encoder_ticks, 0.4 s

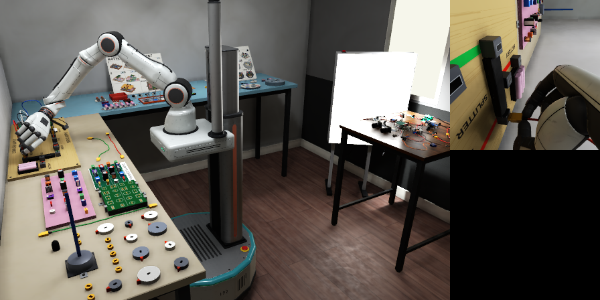R joints 30 46 90 -80 -79 9, 750 -133 909, 80 14 -59, -11 99 8, 0, tips 24 53 154, 26 79 157, 9 62 91, -14 59 81, -31 60 73. Torso joints 529. Base. Camera 606 1560 1516, -41 -82 -39, -89 45 -2
2393,2568,3075,1139,1151,2145,0,24,53,154,26,79,157,9,62,91,-14,59,81,-31,60,73,529,0,0,2048

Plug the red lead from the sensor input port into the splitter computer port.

2396,2577,3070,1139,1146,2142,0,26,70,146,29,62,147,9,63,90,-15,60,80,-30,59,73,528,0,0,2048
